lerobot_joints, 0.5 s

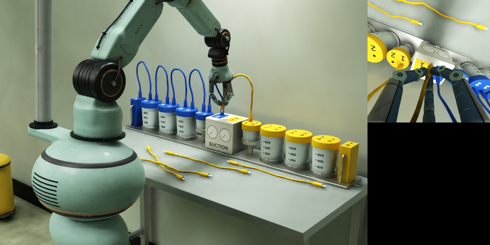R joints 2 34 91 -1 42 -81, 582 -24 217, 16 -2 -99, 17 99 0, 7, tips 0 -11 144, 10 6 145, -10 7 145. Torso joints 315. Base. Camera -986 -1175 676, 73 63 -27, 65 -76 0
{"j1.pos": 1.9, "j2.pos": 33.6, "j3.pos": 91.0, "j4.pos": -1.4, "j5.pos": 41.8, "j6.pos": -81.2, "grip.pos": 5, "thumb_x.pos": 0.0, "thumb_y.pos": -11.1, "thumb_z.pos": 144.5, "index_x.pos": 10.2, "index_y.pos": 6.1, "index_z.pos": 144.8, "middle_x.pos": -9.6, "middle_y.pos": 6.7, "middle_z.pos": 144.9, "t1.pos": 315.0, "forward.pos": 0.0, "left.pos": 0.0, "turn_left.pos": 0.0}

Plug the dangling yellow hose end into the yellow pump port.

{"j1.pos": -0.1, "j2.pos": 41.2, "j3.pos": 79.8, "j4.pos": -14.0, "j5.pos": 42.0, "j6.pos": -68.2, "grip.pos": 31, "thumb_x.pos": 0.0, "thumb_y.pos": 21.9, "thumb_z.pos": 118.5, "index_x.pos": -28.9, "index_y.pos": -16.7, "index_z.pos": 101.3, "middle_x.pos": 28.6, "middle_y.pos": -18.2, "middle_z.pos": 100.9, "t1.pos": 315.0, "forward.pos": 0.0, "left.pos": 0.0, "turn_left.pos": 0.0}
